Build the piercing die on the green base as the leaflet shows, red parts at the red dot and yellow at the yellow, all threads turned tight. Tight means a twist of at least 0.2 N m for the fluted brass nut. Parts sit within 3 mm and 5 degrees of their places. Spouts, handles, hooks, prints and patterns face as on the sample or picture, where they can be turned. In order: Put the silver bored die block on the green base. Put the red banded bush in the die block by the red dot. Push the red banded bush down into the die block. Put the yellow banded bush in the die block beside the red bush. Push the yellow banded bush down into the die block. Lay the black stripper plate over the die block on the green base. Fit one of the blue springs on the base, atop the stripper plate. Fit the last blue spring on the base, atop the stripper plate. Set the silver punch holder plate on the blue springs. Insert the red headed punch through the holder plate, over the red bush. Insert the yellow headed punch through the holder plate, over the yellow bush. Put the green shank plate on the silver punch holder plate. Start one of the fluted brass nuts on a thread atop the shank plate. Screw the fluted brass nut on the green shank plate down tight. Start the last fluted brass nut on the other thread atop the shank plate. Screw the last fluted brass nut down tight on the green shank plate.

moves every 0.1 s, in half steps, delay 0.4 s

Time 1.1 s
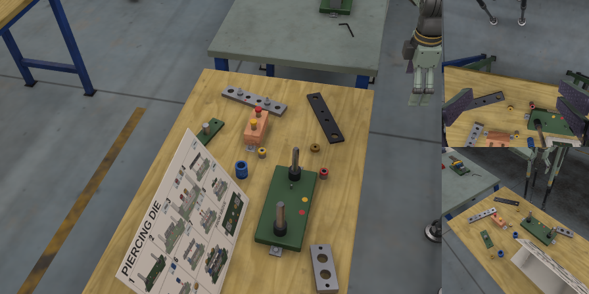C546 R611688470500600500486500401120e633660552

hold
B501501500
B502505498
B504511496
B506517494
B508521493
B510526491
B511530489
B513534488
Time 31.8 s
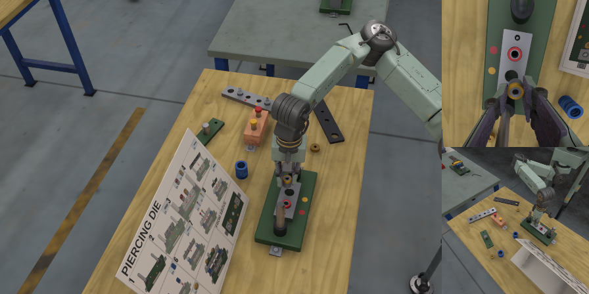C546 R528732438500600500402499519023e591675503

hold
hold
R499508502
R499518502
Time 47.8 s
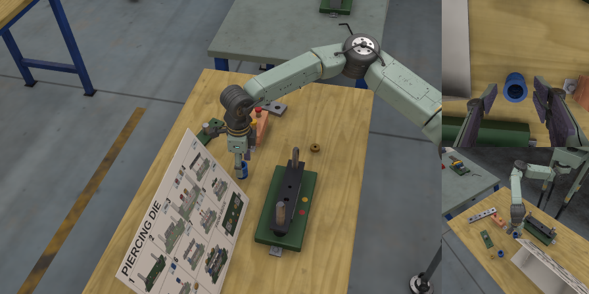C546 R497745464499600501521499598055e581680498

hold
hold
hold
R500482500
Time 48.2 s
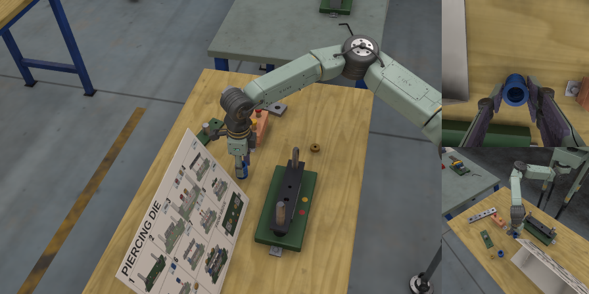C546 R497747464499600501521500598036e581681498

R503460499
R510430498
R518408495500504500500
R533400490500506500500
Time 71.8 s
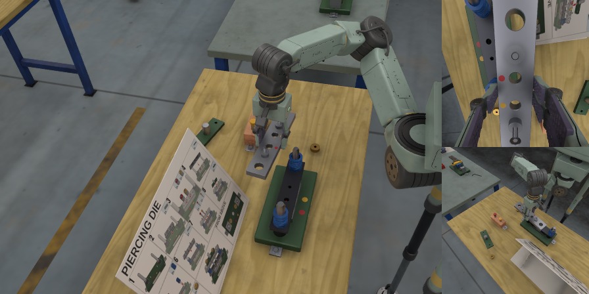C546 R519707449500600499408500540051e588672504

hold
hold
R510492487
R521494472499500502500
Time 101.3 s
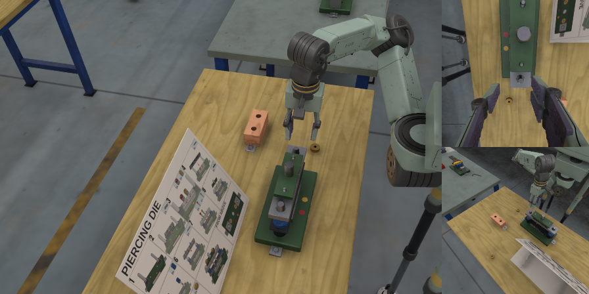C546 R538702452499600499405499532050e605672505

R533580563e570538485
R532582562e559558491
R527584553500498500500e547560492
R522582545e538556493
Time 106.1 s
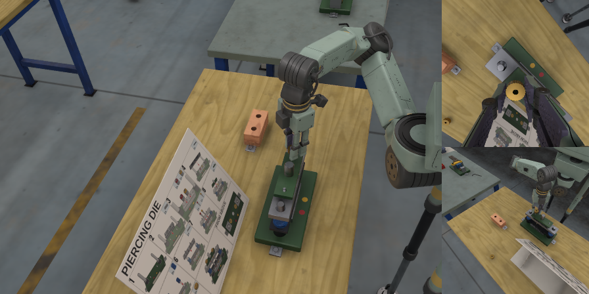C546 R532708444499600500544500410028e590678507

R500514500
R500512500
R500510500
R500506500
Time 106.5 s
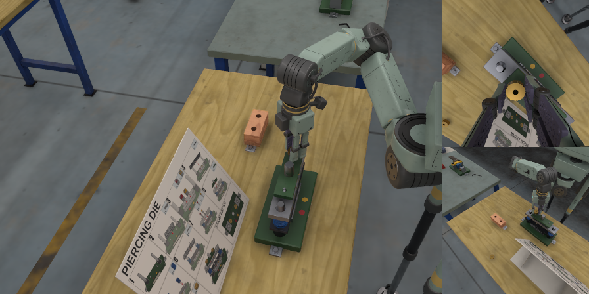C546 R532710444500600500544500410028e590678507

hold
hold
R500504500498544499500e522474494
R500504500498590499500
R500504500500612500500e549430478
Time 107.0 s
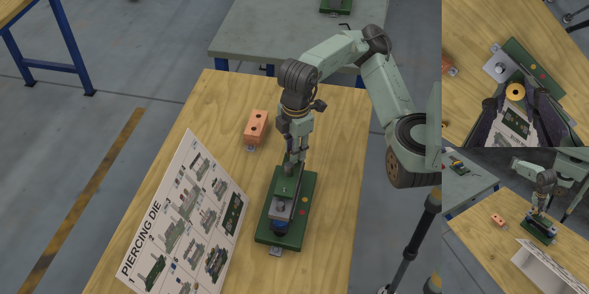C546 R532712444500600500544500410028e590680507

R500504500498614499500
R500504500498616499500e530460482
R500504500500614500500e509490495
R500504500500612500500e496510505
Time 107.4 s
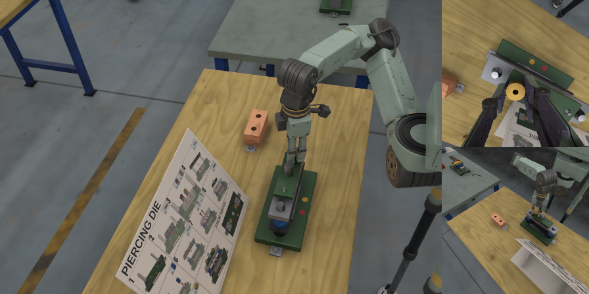C546 R532712444500600500506500400028e593674506

R500504500500614500500e496508505
R500504500500616500500e503498499
R499504502500614500500e502500501
R499504502500616500500e502502501
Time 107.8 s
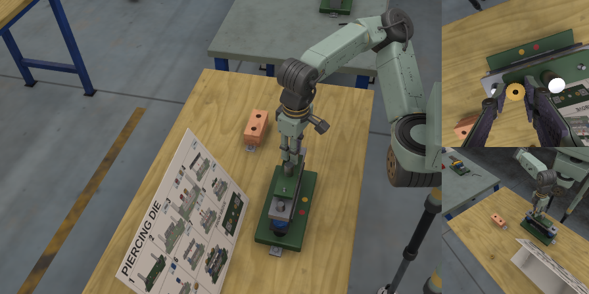C546 R532712444500600500433500426028e599665502

R499504502500616500500e499504502
R500504500500616500500e502502501
R500504500500614500500e497506503
R499504502500616500500e499502502
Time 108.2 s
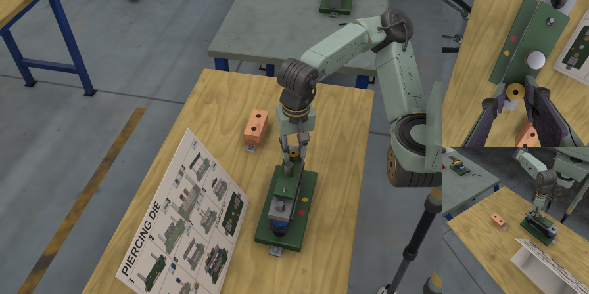C546 R532712444500600500400500498028e599666502

R499504502500612500500e503498499
R499504502500616500500e503498499
R500504500500616500500e501498498
R500504500500616500500e497504501
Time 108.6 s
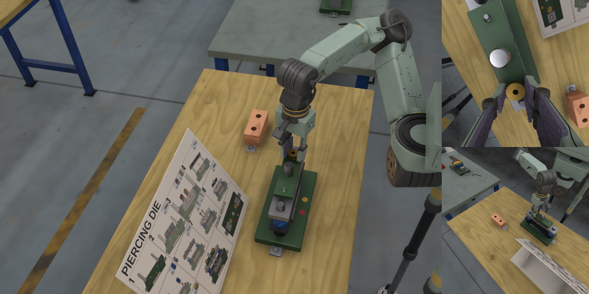C546 R532712444500600500429500570028e599666503

R500504500500616500500e500502500
R500504500500614500500e501498498
R500502500500616500500e500500500
R500502500500616500500e495506502
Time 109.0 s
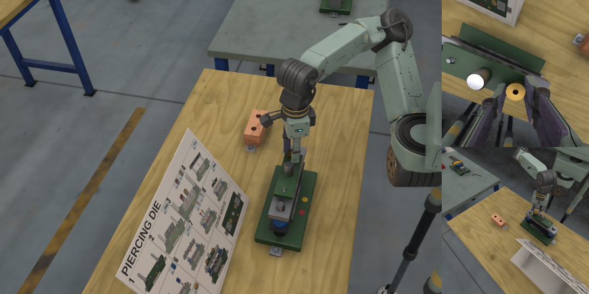C546 R531712444500600500501500600028e599666502

R500502500500614500500e497506503
R500502500500614500500e501496498
R500502500501614498500e504490495
R500502500501612498500e514476489
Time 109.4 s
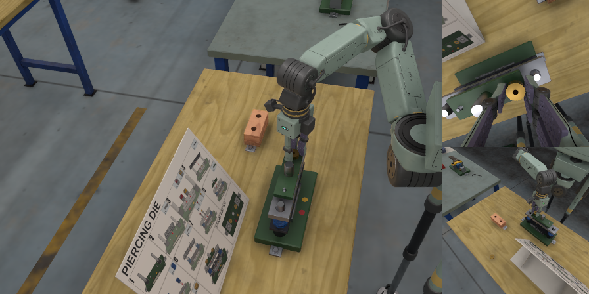C546 R531712444500600500573500568028e599666502

R500502500500606500510e513480490
R500502500500568500509
hold
hold
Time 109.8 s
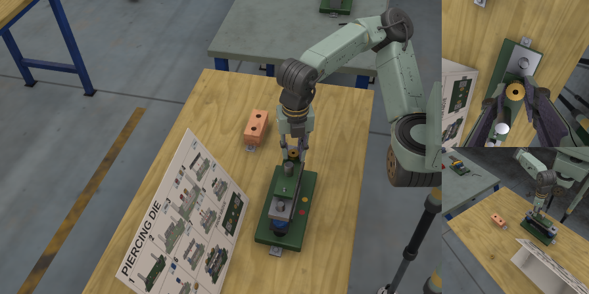C546 R531712444500600500600500493028e599665502

hold
hold
R500500500501454498500e477532516
R500500500500408500500
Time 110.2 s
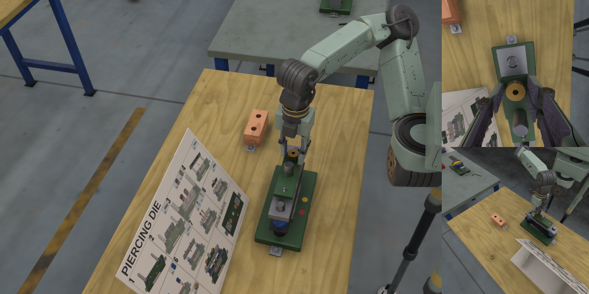C546 R531712444500600500589500455037e602662501

R500502500500384500500e451580533
R500500500500386500500e463554519
R500500500500386500500e487518505
R500500500500386500500e498500499
R502500501500382500500e497504501
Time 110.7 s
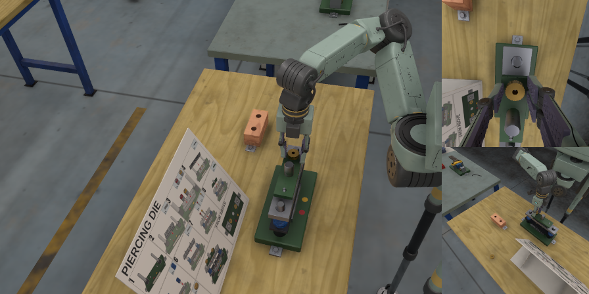C546 R531712444500600500599500485037e597668504

R500500500500382500500e497502501
R500500500500382500500e500500500
R500500500500384500500e503494497
R500500500500384500500e500500500
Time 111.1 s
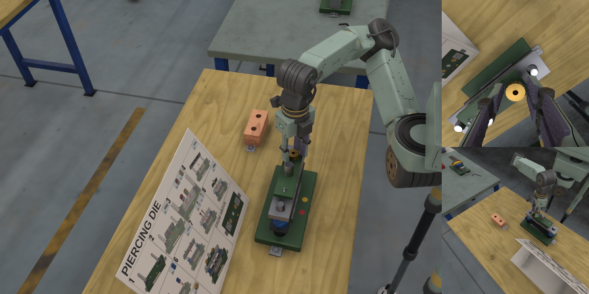C546 R531712444500600500579500562037e593675506

R500500500500386500500e497504501
R500500500500382500500e499502502
R500500500500384500500e505494498
R500498500500384500500e505492498
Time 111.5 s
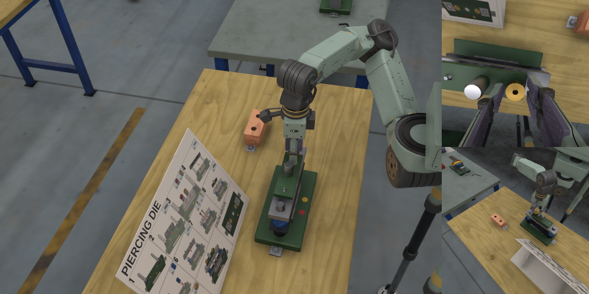C546 R532712444500600500507500600037e593675506

R500500500500384500500e498508504
R500500500500384500500e499502502
R500500500500384500500e502500501
R500500500500384500500e504496500
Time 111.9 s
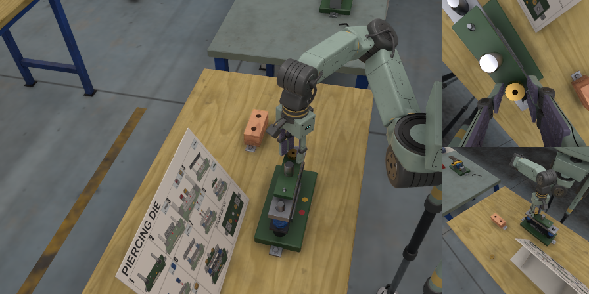C546 R531712444500600500432500573037e593675506

R500500500498384499500e502502501
R500500500500384500500e497506501
R500500500500382500500e497504501
R500500500500384500500e500498500
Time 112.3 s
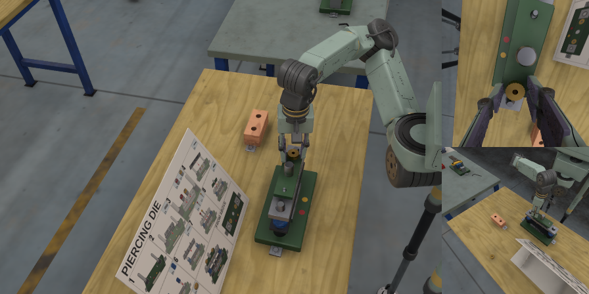C546 R531712444500600500400500499037e593675506

R500500500500384500500e501494498
R500500500500386500500e500498500
R500500500500390500463e493508501
R500500500500416500500
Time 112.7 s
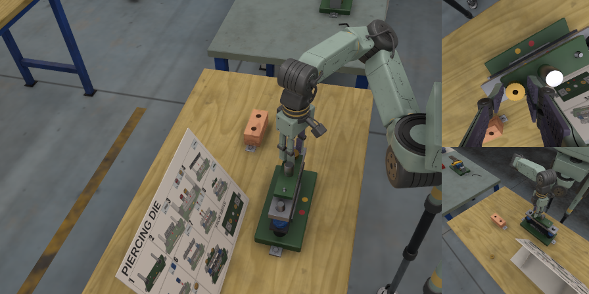C546 R532712444500600500433500426037e593676506

R500500500500452500500
R500500500500480500500
hold
hold
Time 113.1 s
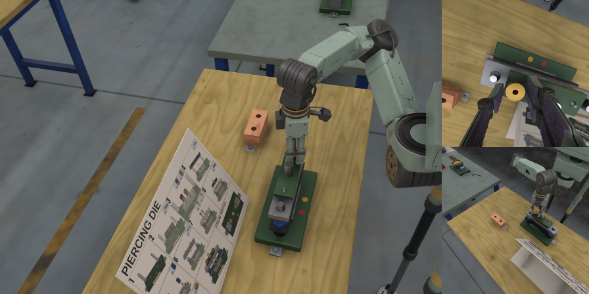C546 R532712444500600500509500400036e592676506

R500500500500544500500
R500500500500588500500e540444485
R500500500500608500500
R500500500500610500500
